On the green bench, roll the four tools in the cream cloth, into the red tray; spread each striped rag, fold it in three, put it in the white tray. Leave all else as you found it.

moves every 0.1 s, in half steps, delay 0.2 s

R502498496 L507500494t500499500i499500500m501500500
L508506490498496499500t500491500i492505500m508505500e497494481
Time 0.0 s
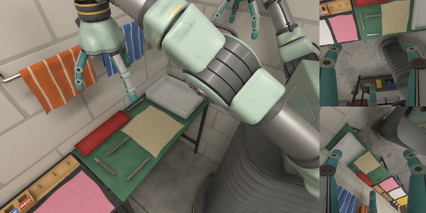C545 R561558401500600500470500405142t500418647i571541647m429541647e601533448 L471564338500600500530500596142t500582647i571459647m429459647e526539309

L514512488500492500500t500488500i490506500m510506500e495476446
L523520488500486500500t500489500i490506500m510506500
L532526485502480501500t500492500i491505500m509505500
L537534483502474501500t500494500i490506500m510506500
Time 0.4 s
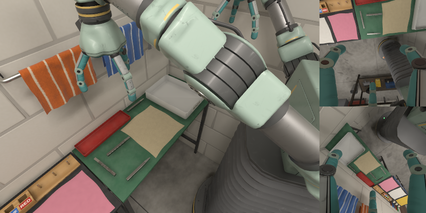C545 R561559401500600500470500405142t500418647i571541647m429541647e600533448 L472566337500600499526501597126t500571647i561465647m439465647e526535301

L541540480502470501500t500495500i490506500m510506500
L543544481502468501500t500495500i490505500m510505500
L545546482500466500500t500493500i490506500m510506500
L544544484500464500500t500492500i490506500m510506500
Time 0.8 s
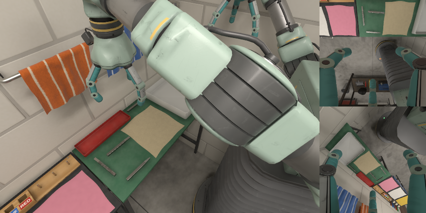C545 R561558401500600500470500405142t500418647i571541647m429541647e600533448 L478572335500600500510500599104t500564647i550471647m450471647e524533284

L545544482500464500500t500492500i490506500m510506500
L543544481500466500500t500492500i490506500m510506500
L543544481501466498500t500491500i495503500m505503500
L543544481501466498500t500491500i495503500m505503500
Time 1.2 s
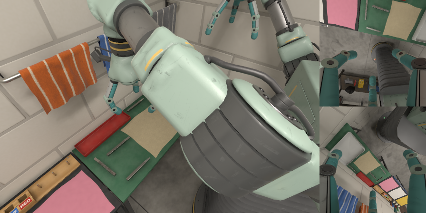C545 R561559401500600500470500405142t500418647i571541647m429541647e600533448 L486581332499600500487500599077t500553647i537478647m463478647e522536273

L543544481501464498500t500490500i496502500m504502500
L543544481500466500500t500496500i498501500m502501500
L542544483500466500500t500491498i486508496m514508496
L542544483500466500500t500496500i499501500m501501500
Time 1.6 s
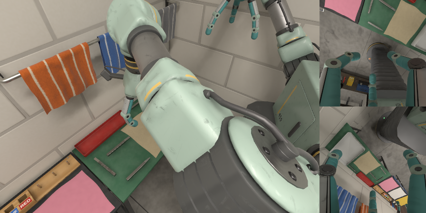C545 R561559401500600500470500405142t500418647i571541647m429541647e600533448 L493589329500600500467500594065t500544647i534480647m466480647e520540265

L542544483500466500500t500492499i491505498m508505498
L543542481500466500500t500499500i505497501m495497501
L541544480500466500500t500499500
L541544480500466500500m495497501
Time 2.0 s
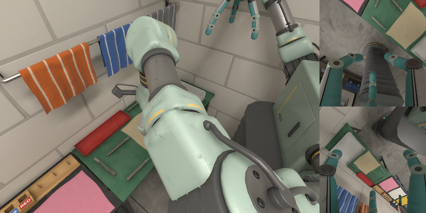C545 R561559401500600500470500405142t500418647i571541647m429541647e600533448 L500597326500600500449500586053t500537646i528484646m471484646e518545259

L542544483501466498500
L542544483501466498500
L542544483500464500500
L542544483500466500500
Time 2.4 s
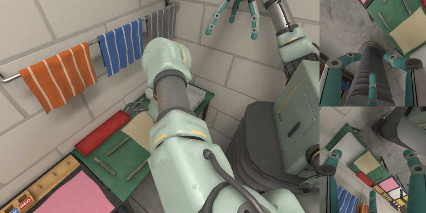C545 R561558401500600500470500405142t500418647i571541647m429541647e600533448 L506605323500600500432500574059t500538646i532481646m468481646e517550254

L542542483500466500500
L543542481500466500500
L543544481500466500500
L542544483500466500500
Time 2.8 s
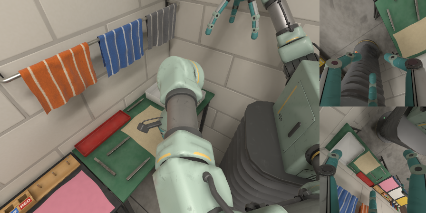C545 R561559401500600500470500405142t500418647i571541647m429541647e600533448 L513613320500600500419500558059t500538646i532481646m468481646e516556250

L542544483500466500500
L539542484500466500500
L537538483501470498500
L531532487500474500500
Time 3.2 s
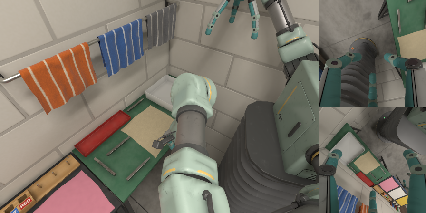C545 R561558401500600500470500405142t500418647i571541647m429541647e600533448 L519620318500600500410500543059t500538646i532481646m468481646e514561248

L526524489500480500500
L518516493500486500500
hold
hold
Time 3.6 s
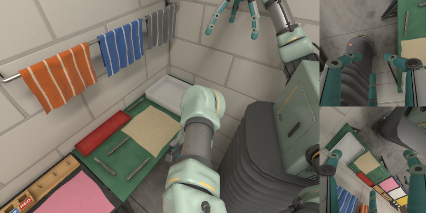C545 R561558401500600500470500405142t500418647i571541647m429541647e600533448 L524625316500600500405500530059t500538646i532481646m468481646e514565246

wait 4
L504496500
hold
hold
hold
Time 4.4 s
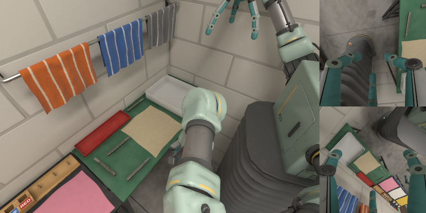C545 R561559401500600500470500405142t500418647i571541647m429541647e600533448 L524625316500600500404500530059t500538646i532481646m468481646e514565246

B501501499
B506505492
B516513480
B528522466
L490502493 B538530455
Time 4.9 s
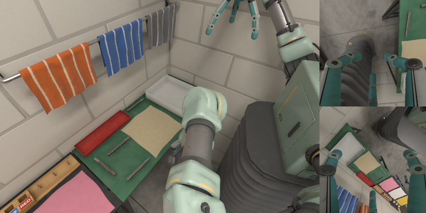C545 R561558401500600500469500405142t500418647i571541647m429541647e600533447 L523625316500600500405500531059t500538646i532481646m468481646e508565248

B545536446
B549539441
B551539439
B549537441
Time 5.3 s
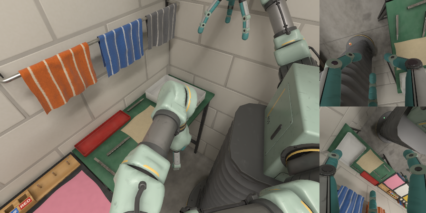C545 R551559402500600500456500410142t500418647i571541647m429541647e596533441 L502625322500600500410500544059t500538646i532481646m468481646e477565257

B545534446
B537529455
B528522466
B517514479
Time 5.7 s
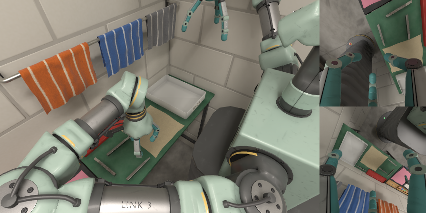C545 R540559404500600500442500418142t500418647i571541647m429541647e593533437 L478625334500600500418500558059t500538646i532481646m468481646e445565274

hold
hold
hold
hold
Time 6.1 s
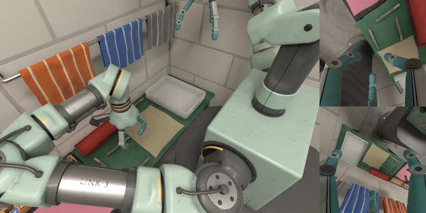C545 R536559406501600500438500422142t500418647i571541647m429541647e592533436 L472625339500600500422500562059t500538646i532481646m468481646e438565278

hold
hold
hold
hold
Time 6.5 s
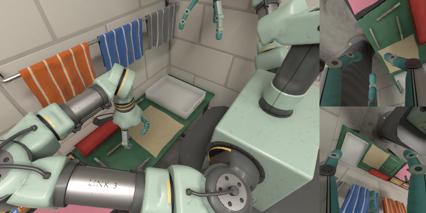C545 R538558406500600500438500422142t500418647i571541647m429541647e592533436 L473625339500600500421500562059t500538646i532481646m468481646e438565278

hold
hold
hold
hold
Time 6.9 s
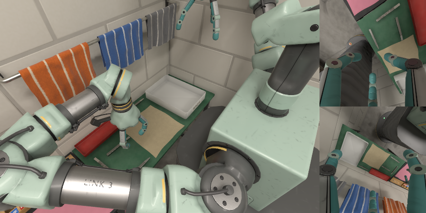C545 R537558406500600500438500422142t500418647i571541647m429541647e592533436 L473625339500600500421500562059t500538646i532481646m468481646e438565278

hold
R501504498 L501504498
R502516496e497520501 L502518496e499520502
R503534497e497538501 L503536497e499538502
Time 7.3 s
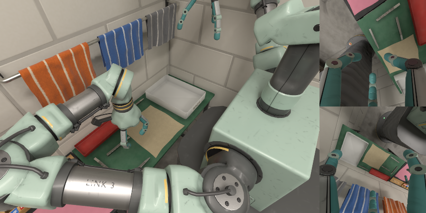C545 R537559406500600500438500422142t500418647i571541647m429541647e592533436 L473625339500600500421500562059t500538646i532481646m468481646e438565278

R503554497e497556503 L503554497e499556502
R503562499e496562505 L503560499e499562502
R501558498e497558503 L500556500e499558502
R501552498e497554501 L500552500e499556502
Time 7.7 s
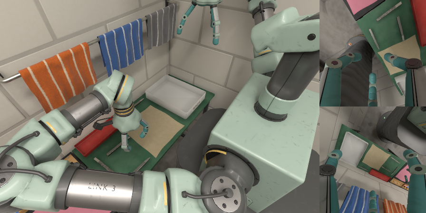C545 R538565406500600500438500422142t500418647i571541647m429541647e591541436 L473632339500600500421500562059t500538646i532481646m468481646e438573278

R502548496e496552498 L503548499e499552502
R503548497e496552498 L503548497e499552502
R503546497e496550498 L503544497e500550500
R503536497e499542493 L501534498e503544499
